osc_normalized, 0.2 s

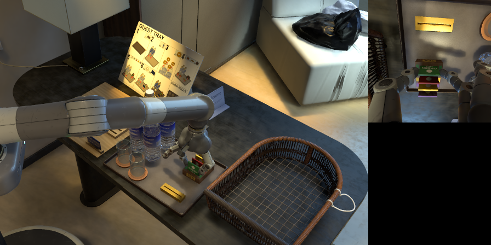R 731 35 830, -2 2 -100, -66 75 3, 47, tips 0 -37 176, 30 109 169, 0 33 178, -30 108 169. Base. Camera 486 -960 1934, 15 74 -66, 98 -18 2

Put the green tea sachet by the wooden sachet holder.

[0.000, 0.001, -0.003, 0.000, 0.000, 0.000, 0.40, 0.000, -0.018, 0.005, 0.000, -0.006, 0.000, 0.000, 0.033, 0.009, 0.000, 0.000, 0.000, 0.000, 0.000, 0.000]
